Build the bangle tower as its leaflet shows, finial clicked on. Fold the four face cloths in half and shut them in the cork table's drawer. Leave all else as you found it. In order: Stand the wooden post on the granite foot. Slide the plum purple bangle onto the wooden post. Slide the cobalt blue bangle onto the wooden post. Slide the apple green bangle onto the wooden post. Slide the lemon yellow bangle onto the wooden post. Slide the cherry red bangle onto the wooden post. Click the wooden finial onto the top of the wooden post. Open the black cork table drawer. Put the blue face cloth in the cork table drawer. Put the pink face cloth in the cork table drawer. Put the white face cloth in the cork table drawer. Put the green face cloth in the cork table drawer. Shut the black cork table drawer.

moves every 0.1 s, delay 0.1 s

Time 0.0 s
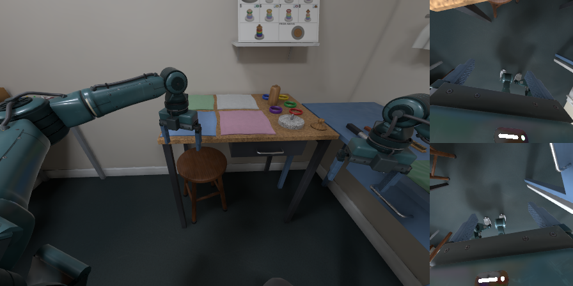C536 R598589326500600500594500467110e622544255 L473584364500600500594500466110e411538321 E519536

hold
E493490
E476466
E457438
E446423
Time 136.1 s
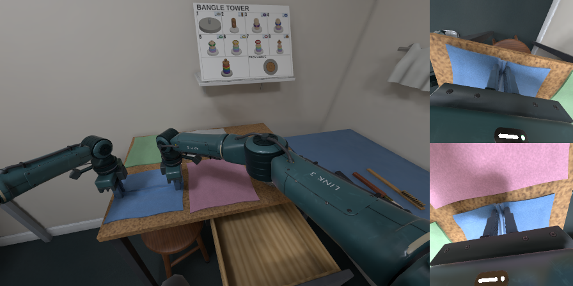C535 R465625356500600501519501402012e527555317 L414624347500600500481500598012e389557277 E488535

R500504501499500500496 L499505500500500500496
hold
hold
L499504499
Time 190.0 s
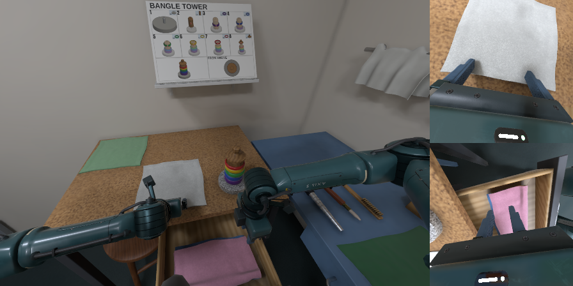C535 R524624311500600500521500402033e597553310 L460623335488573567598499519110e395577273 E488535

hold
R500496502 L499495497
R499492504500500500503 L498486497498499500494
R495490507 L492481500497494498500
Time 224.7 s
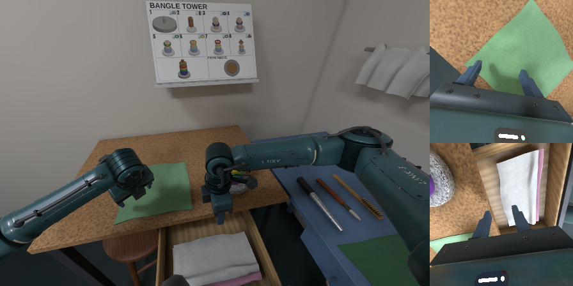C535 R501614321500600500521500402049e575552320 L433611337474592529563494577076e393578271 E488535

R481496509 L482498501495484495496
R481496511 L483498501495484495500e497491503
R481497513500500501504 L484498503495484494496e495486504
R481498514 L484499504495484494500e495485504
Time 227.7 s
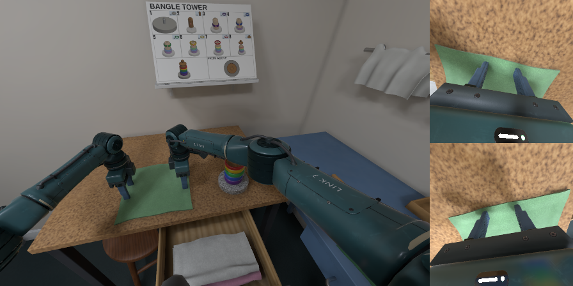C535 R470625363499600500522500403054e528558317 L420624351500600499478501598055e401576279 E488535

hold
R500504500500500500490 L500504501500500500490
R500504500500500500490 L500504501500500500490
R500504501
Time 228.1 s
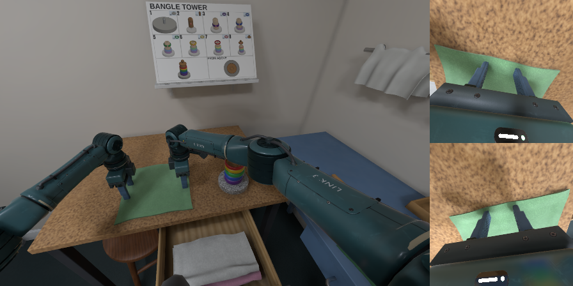C535 R470625363499600500523500403045e529558318 L420624351499600500478500598048e401576279 E488535

R500504501499500499503 L500504499
R500504501499500499493 L500504499499500500490
R500503500500500500490 L500504499499500500490
hold
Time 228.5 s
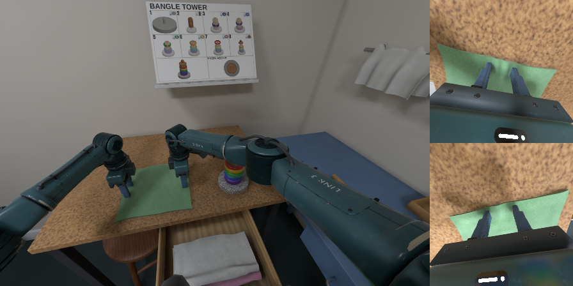C535 R470625363500600500523500403039e528558317 L420624351499600500478500598037e401576279 E488535

R501504500 L500505499
R501504500499500500491 L500504499499500499492
R501504500499500500490
hold
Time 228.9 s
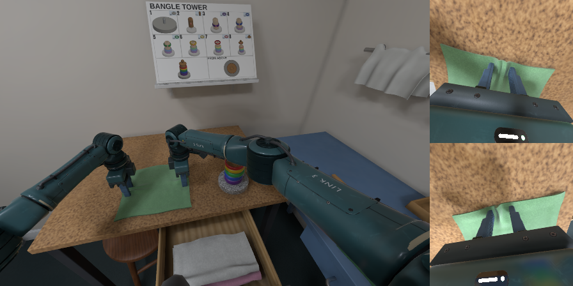C535 R470625363499600500523500403028e528558317 L420624351500600500478500598029e401576279 E488535

R500501501500500500503 L500501501500500500500
hold
hold
R500501500 L500501500500500500503
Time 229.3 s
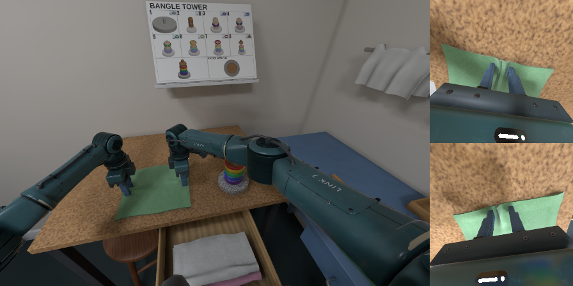C535 R470625363499600500523500403031e528557317 L420624351500600500478500598029e401576278 E488535

hold
R500502500 L500502500500500500496
R500503500 L500503500
hold
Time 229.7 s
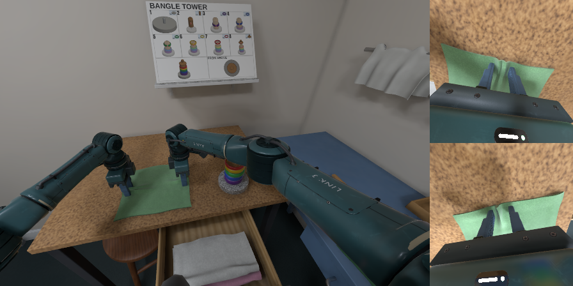C535 R470625363499600500523500403031e528557317 L420624351500600500478500598028e401576278 E488535

R500504500 L500504500
hold
R500504500 L500504500
L500505500
hold
R500505500500500500490 L500505500499500500490
R500505500500500500490 L500505500499500500490
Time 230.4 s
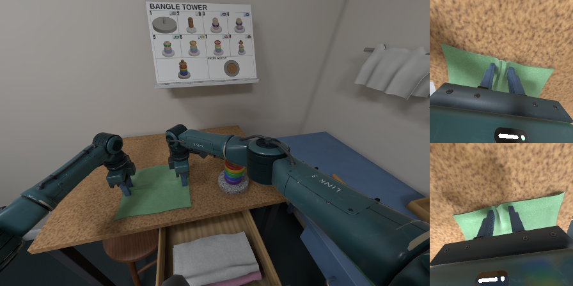C535 R470625363499600500523500403027e528558317 L420624351499600500478500598027e401576279 E488535

L500505500500500500490
hold
R500504501499500500490 L499504499499500499494
R500504501499500500490
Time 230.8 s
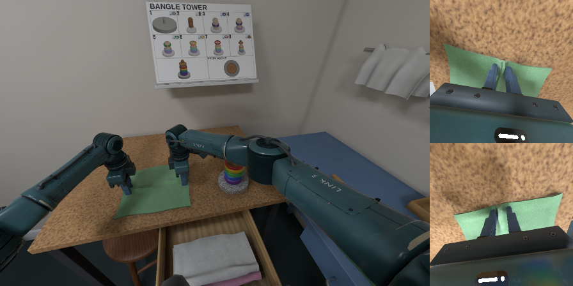C535 R469625363499600500523500403019e528558317 L420624351500600500478500598013e401576279 E488535

R501505500500500500496 L499505500
R500501501 L500501501500500500500
hold
hold
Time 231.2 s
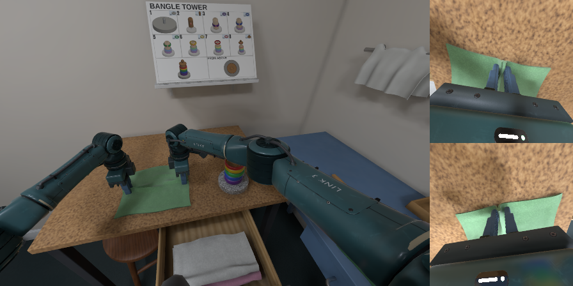C535 R469625363499600500523500403015e528557317 L420624351500600500478500598013e401576278 E488535

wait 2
R500502500
R500503500 L500503500
hold
R500504500 L500503500
R500504500500500500492 L500504500500500500494
R500504500500500500492 L500504500500500500494
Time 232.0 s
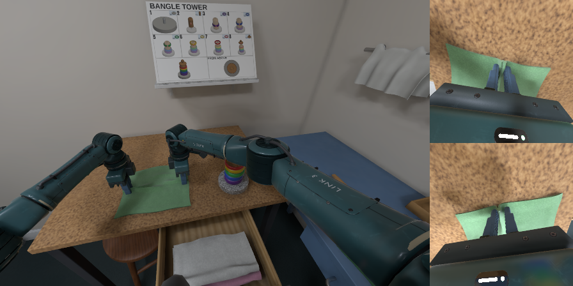C535 R469625363499600501523501403007e528558317 L420624351500600500478500598007e401576278 E488535

R500504500499500500495
hold
hold
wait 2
R501504499500500499490
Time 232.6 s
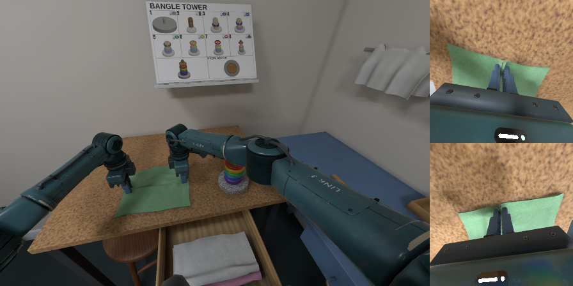C535 R469625363499600500523500403005e527558317 L420624351500600500478500598007e401576278 E488535

hold
hold
R501505499499500500500
hold
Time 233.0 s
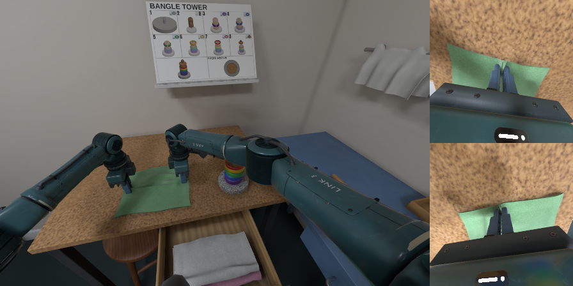C535 R469625363499600501523501403005e528558317 L420624351500600500478500598007e401576278 E488535

R501504499
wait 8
R501505499
hold
R501504499
hold
hold
hold
hold
hold
hold
hold
R501505499
hold
R501504499
hold
hold
hold
hold
hold
R501505499
hold
R501504499
hold
hold
hold
hold
hold
R501505499
hold
R501504499
hold
hold
hold
hold
R501498499 L499498500
R501491499 L500491500
R501480500 L500480500
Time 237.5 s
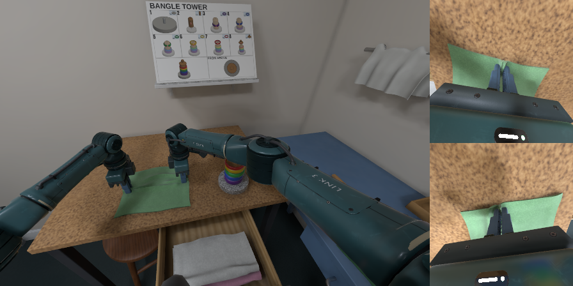C535 R469623363499600500523500403004e528557317 L420623351500600500478500598007e401575278 E488535

R500471500 L500471501
R500468500 L499468501
R500469500 L500470500
R500469501 L500470500
